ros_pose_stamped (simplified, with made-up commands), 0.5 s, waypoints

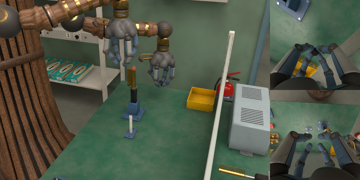R 589 201 1083, -1 -1 -100, 30 95 -1, 36, tips 0 -28 179, 27 0 179, 0 27 179, -27 0 179. L 582 471 868, -2 0 -100, -97 -26 2, 18, tips 0 19 178, 19 1 178, 1 -19 178, -19 -1 177. Camera 1369 -505 1550, -61 61 -50, 71 70 -1
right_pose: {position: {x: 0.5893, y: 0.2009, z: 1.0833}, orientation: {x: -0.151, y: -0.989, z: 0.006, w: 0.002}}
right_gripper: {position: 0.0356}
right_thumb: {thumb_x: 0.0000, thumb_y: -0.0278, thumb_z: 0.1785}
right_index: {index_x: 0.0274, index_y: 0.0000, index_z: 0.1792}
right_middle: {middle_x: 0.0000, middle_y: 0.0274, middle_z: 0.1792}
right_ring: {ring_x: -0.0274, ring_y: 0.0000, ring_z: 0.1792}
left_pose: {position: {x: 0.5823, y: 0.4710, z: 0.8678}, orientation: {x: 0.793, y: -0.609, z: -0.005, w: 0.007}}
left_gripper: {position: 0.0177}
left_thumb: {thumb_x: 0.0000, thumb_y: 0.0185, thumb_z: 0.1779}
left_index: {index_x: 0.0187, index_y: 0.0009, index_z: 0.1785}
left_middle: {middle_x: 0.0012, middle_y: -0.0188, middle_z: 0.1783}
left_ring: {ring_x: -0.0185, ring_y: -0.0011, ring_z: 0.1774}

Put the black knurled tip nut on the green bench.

right_pose: {position: {x: 0.5728, y: 0.2864, z: 1.0469}, orientation: {x: -0.178, y: -0.984, z: 0.000, w: -0.001}}
right_gripper: {position: 0.0358}
right_thumb: {thumb_x: 0.0000, thumb_y: -0.0283, thumb_z: 0.1787}
right_index: {index_x: 0.0277, index_y: 0.0000, index_z: 0.1793}
right_middle: {middle_x: 0.0000, middle_y: 0.0277, middle_z: 0.1793}
right_ring: {ring_x: -0.0277, ring_y: 0.0000, ring_z: 0.1793}
left_pose: {position: {x: 0.5839, y: 0.4869, z: 0.7836}, orientation: {x: 0.683, y: -0.731, z: 0.001, w: -0.002}}
left_gripper: {position: 0.0028}
left_thumb: {thumb_x: 0.0010, thumb_y: 0.0005, thumb_z: 0.1669}
left_index: {index_x: -0.0082, index_y: 0.0012, index_z: 0.1615}
left_middle: {middle_x: 0.0008, middle_y: 0.0072, middle_z: 0.1623}
left_ring: {ring_x: 0.0046, ring_y: -0.0008, ring_z: 0.1633}
